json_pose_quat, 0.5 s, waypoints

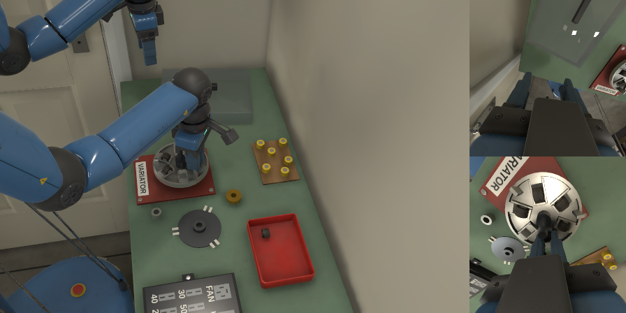R 465 34 66, 0 -1 -100, 61 79 0, 15. L 430 330 162, 0 0 -100, 0 -100 0, 60. Base. Camera 295 -640 908, 24 60 -76, 94 -33 3
{"right": {"position": [0.465, 0.034, 0.066], "rotation": [0.001, 0.323, 0.946, -0.002], "gripper": 0.015}, "left": {"position": [0.430, 0.330, 0.162], "rotation": [0.000, -1.000, 0.000, 0.000], "gripper": 0.060}, "base": [0.000, 0.000, 0.000]}

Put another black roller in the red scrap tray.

{"right": {"position": [0.465, 0.032, 0.084], "rotation": [0.002, 0.325, 0.946, -0.002], "gripper": 0.000}}
